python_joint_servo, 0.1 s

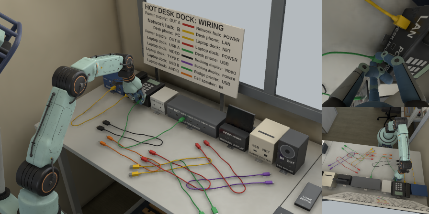R joints -11 22 75 -8 55 22, 622 96 46, 25 -2 -97, 96 -13 25, 21, tips 0 28 102, 13 1 147, -14 1 148. Torso joints 41. Base. Camera -504 -1129 1179, 59 56 -58, 65 -75 -7
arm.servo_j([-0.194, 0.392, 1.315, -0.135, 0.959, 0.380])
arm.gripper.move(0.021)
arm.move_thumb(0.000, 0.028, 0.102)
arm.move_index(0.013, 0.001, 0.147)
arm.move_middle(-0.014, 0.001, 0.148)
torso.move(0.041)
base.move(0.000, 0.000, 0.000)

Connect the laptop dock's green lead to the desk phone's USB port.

arm.servo_j([-0.189, 0.396, 1.310, -0.128, 0.953, 0.354])
arm.gripper.move(0.006)
arm.move_index(-0.009, 0.002, 0.137)
arm.move_middle(0.008, 0.003, 0.138)
